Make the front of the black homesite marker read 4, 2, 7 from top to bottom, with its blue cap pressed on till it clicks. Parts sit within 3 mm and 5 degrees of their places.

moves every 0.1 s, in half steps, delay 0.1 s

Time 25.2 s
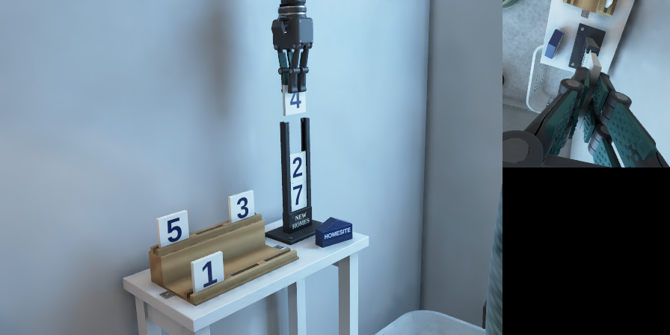C514 R522526551500600500432500574007e625448492

hold
hold
R498508500
R498516500502500500500
R498520500
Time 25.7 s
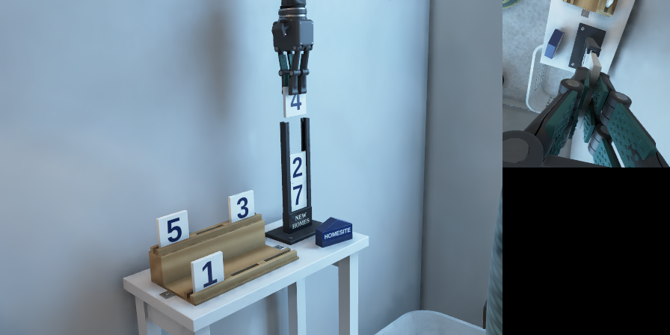C514 R522528551500600500433500574007e625449492

R498518498
R500522498
R500528498e500508510
R500542500e499512514
R500556500e495512515
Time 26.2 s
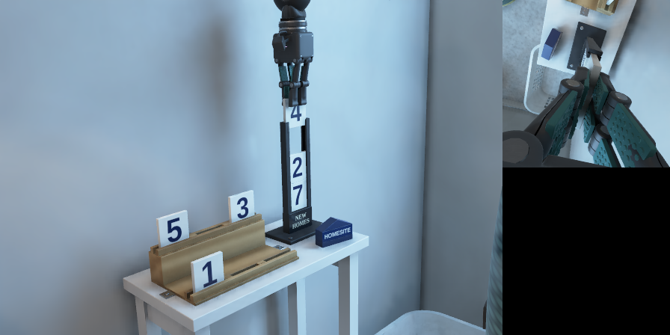C514 R522535551500600501432499574007e625449493

R498560500e495512515
R500552498e495512513
R500540498e496510509
R500526498e497506507
R500510498
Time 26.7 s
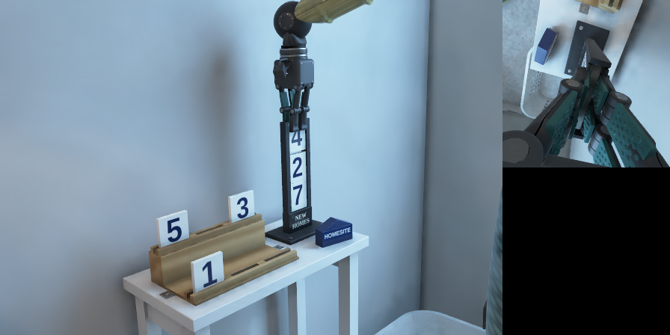C514 R522549551500600500432500574007e623453497

R500502498
hold
hold
R500502500500500500540
R500502500500500500540
R498502500500500500540
